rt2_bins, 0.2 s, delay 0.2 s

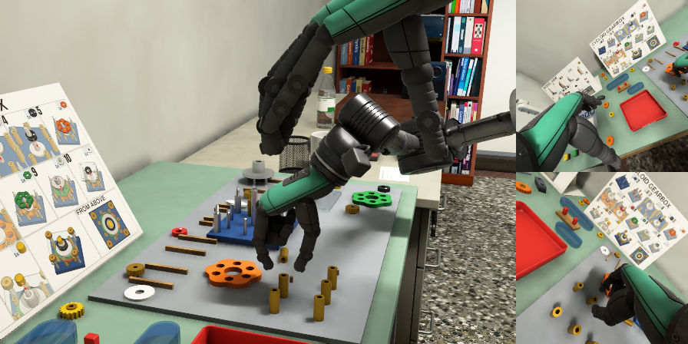R 526 -3 61, 0 0 -100, 99 11 0, 15, tips 15 25 124, 15 68 125, 6 43 74, -10 40 66, -21 39 60. L 423 292 307, 0 0 -100, -100 0 0, 96, tips 15 12 123, 21 -106 124, 4 -106 125, -13 -107 122, -28 -104 102. Base. Camera 401 732 408, 21 -94 -28, -98 -22 1

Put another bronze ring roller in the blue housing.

0 128 128 124 128 128 128 215 128 128 128 128 128 128 128 128 128 128 128 128 128 128 128 128 128 128 128 128 128 0 128 128 128 128 128 128 128 128 128 128 128 128 128 128 128 128 128 128
